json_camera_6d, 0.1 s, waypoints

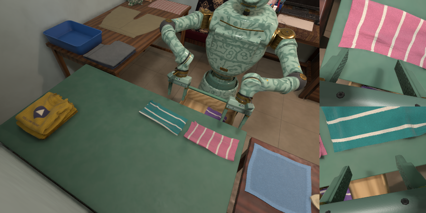R 91 -61 948, -14 83 54, -85 -38 37, 75. L 349 80 845, -24 87 44, -91 -36 21, 80. Base. Camera 1541, 3 -64 -77
{"right": {"position": [0.091, -0.061, 0.948], "rotation": [-0.507, 0.407, -0.760, -0.851, -0.375, 0.367], "gripper": 0.075}, "left": {"position": [0.349, 0.080, 0.845], "rotation": [-0.344, 0.352, -0.871, -0.909, -0.357, 0.214], "gripper": 0.080}, "base": [0.000, 0.000, 0.000]}

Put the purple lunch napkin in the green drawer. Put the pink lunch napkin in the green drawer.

{"right": {"position": [0.055, -0.028, 0.929], "rotation": [-0.496, 0.371, -0.785, -0.846, -0.410, 0.340], "gripper": 0.075}, "left": {"position": [0.302, 0.113, 0.847], "rotation": [-0.318, 0.355, -0.879, -0.917, -0.352, 0.189], "gripper": 0.080}, "base": [-0.001, 0.000, 0.001]}
